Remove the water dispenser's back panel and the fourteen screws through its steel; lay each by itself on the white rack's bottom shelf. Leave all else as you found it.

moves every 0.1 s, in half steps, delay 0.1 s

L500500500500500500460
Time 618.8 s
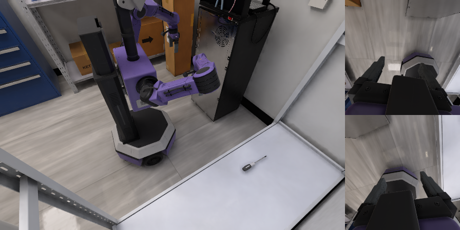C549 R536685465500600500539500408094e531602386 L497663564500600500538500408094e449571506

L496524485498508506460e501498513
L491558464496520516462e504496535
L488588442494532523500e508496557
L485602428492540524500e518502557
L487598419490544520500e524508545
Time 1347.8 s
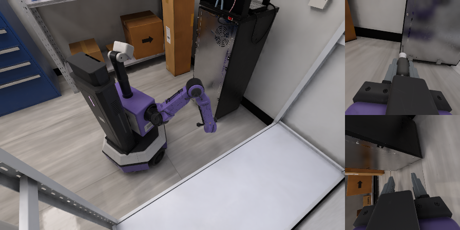C549 R570754465523550583539574445047e527649429 L506799561586505551551503414029e387753538

L506498505434496462500
L506498505457498474500
hold
hold
hold
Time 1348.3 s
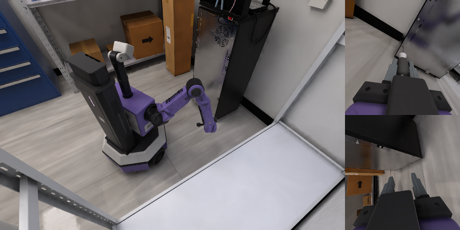C549 R570755465523550583539574445047e526649430 L506799561586505551550467420029e386754537

hold
L506498505460498476500
L506498505422496454500e505502496
L508498506391494436500e504502495
L508498506378492430500e504504495
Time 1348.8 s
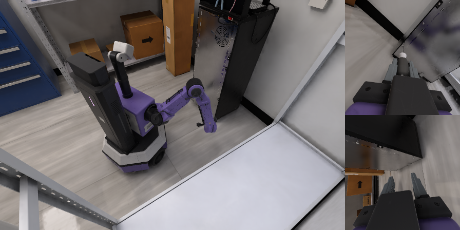C549 R570754465523550583539574445047e526649429 L506800561586505551544443431029e386754537

L506496505373492426500e504504495
L506496505372492425500e502502497
L506498505372492425500e504502495
L506498505372492425500e504502495
L506498505372492425500e504502495
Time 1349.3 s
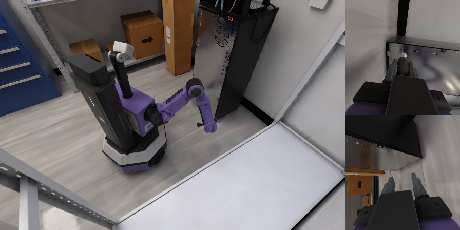C549 R570754465523550583539574445047e526649429 L506799561586505551503400505029e386755537

L506498505372492425500e504502495
L506498505373492426500e505502496
L506498505373492426500e505502496
L506498505373492426500e504502495
L506498505372492425500e504502495
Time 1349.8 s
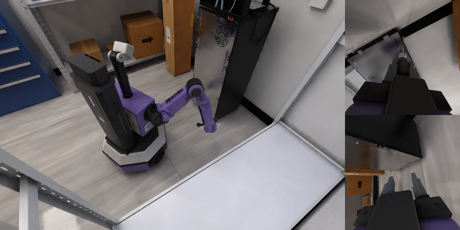C549 R570755465523550583539574445047e527649429 L506799561586504551458448575029e386755536

L506498505372494425500e504500498
L506498505372494425500e504500498
L506498505372494425500e504500498
L505498504378494430500e504502498
L502498501
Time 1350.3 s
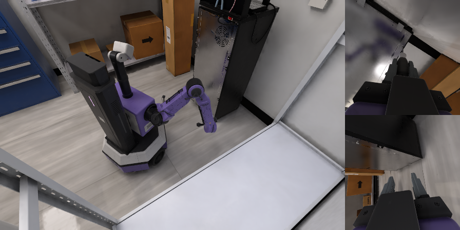C549 R570754465523550583539574445047e527649429 L506799561586504551453544576029e385756535

L498498499464498479500
L497498498503500502500
L498498499530500517500
L498498499560504536500
L500500500589504551500e500500500
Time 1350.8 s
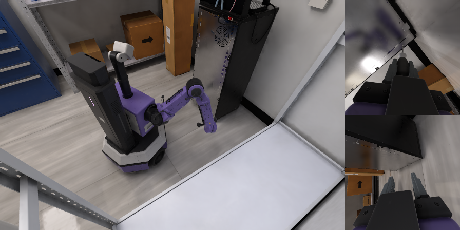C549 R570755465523550583539574445047e526649429 L505799561586504551456559568029e385756535

L500500500608506563500
L500500500617506567500e500500497
L500498500619508568500
L502498501620508569500
L500500500620506569500e500498503
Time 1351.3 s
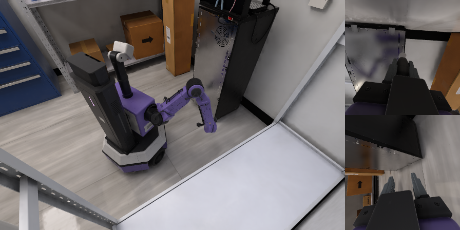C549 R570754465523550583539574445047e527649429 L505799561586505551451478585029e385755536

L500500500620506569500
L500500500620506569500e500502500
L500498500620506569500
L500498500620506569500e499498502
L500498500622508570500
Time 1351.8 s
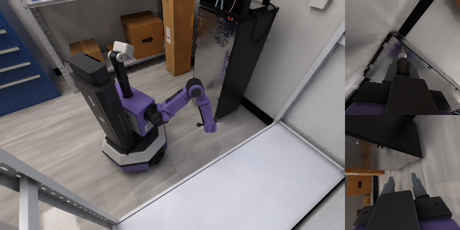C549 R570755465523550583539574445047e526649429 L505799561586505551484408536029e385755536

L502498501622506570500e500498500
L500498500622506570500
L500500500620506569500
L500498500620506569500e502498501
L500500500620506569500
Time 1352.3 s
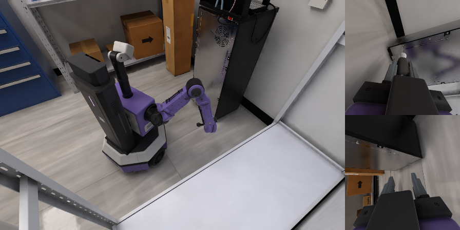C549 R570754465523550583539574445047e526649429 L505799561586505551531416456029e385754537

L500498500620506569500e502500501
L500498500620508569500
L502498501621508572500e500498503
L502498501622506570500
L500500500620506569500
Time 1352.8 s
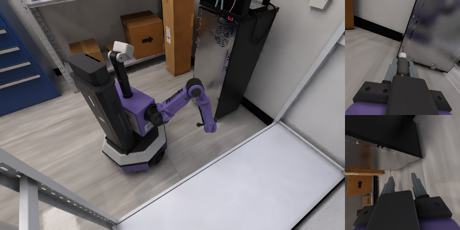C549 R570755465523550583539574445047e526649429 L505799561586506551551495414029e386754538

L500500500620506569500e505496504
L502498501616506569500
L503500502595506556500
L506498505570504540500e507498500
L505500504541502522500
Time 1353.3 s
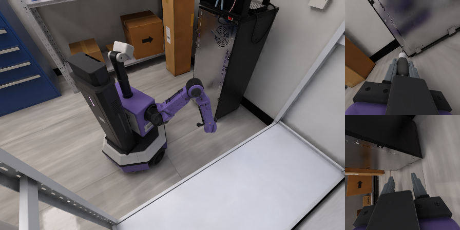C549 R570755465523550583539574445047e526649429 L505799561586505551531574440029e387753539

hold
hold
L503498502502500501500
hold
hold
L505498504460498476500
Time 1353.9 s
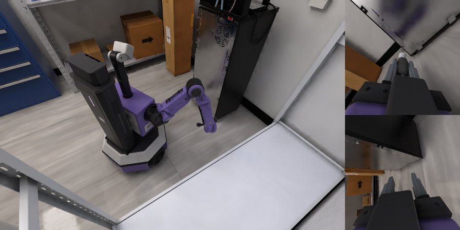C549 R570754465523550583539574445047e526649429 L506799561586505551525583450029e387753538

L506498505421496453500e502502497
L506498505387494434500e502504494
L506498505375494427500e500504493
L506498505370492424500e502504494
L506498505368492423500e504504495
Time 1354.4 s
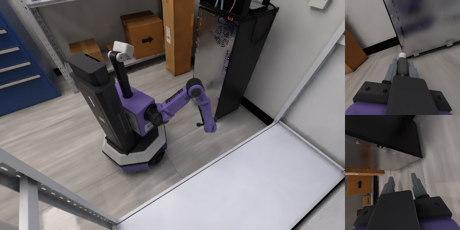C549 R570754465523550583539574445047e527649429 L506799561586505551545541421029e386753538

L506498505367492421500e504504495
L506498505367492421500e504504495
L506498505367492421500e502502497
L506498505368492423500e502502497
L506496505368492423500e502502497
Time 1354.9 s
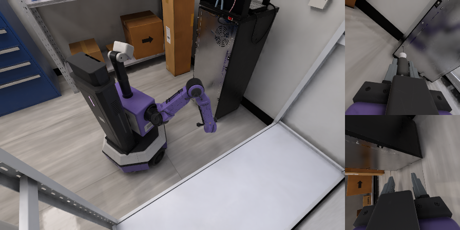C549 R570755465523550583539574445047e526649429 L506800561586505551544443431029e386754537

L506498505368492423500e504502495
L506498505367492421500e504502495
L506498505367492421500e504502495
L506498505367492421500e504502495
L506498505368492423500e504502495
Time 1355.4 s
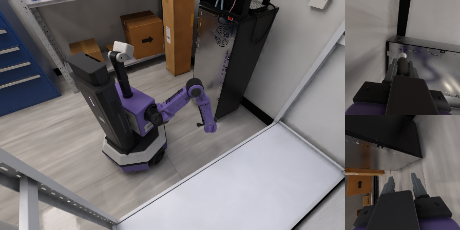C549 R570754465523550583539574445047e526649429 L506799561586505551501400508029e386755536

L506498505367492424500e504502495
L506498505367492424500e502502497
L506498505366492423500e504502498
L506498505367492421500e505502496
L506498505366492423500e505502496
